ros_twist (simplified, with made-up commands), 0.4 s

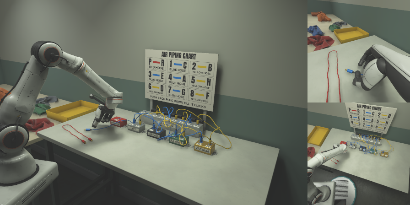R 576 -84 35, -15 46 -87, 94 33 1, 10, tips 24 44 155, 25 89 157, 9 62 105, -14 57 94, -31 56 84. Base. Camera -599 -744 596, 93 22 -30, 24 -97 1

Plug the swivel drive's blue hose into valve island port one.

twist: {linear: {x: 0.000, y: -0.001, z: -0.014}, angular: {x: 0.01, y: 0.01, z: 0.00}}
gripper: {position: 0.010}
thumb: {thumb_x: 0.000, thumb_y: 0.000, thumb_z: 0.000}
index: {index_x: 0.000, index_y: 0.000, index_z: 0.000}
middle: {middle_x: 0.000, middle_y: 0.000, middle_z: 0.000}
ring: {ring_x: 0.000, ring_y: 0.000, ring_z: 0.000}
little: {little_x: 0.000, little_y: 0.000, little_z: 0.000}
cmd_vel: {linear: {x: 0.000, y: 0.000}, angular: {z: 0.000}}
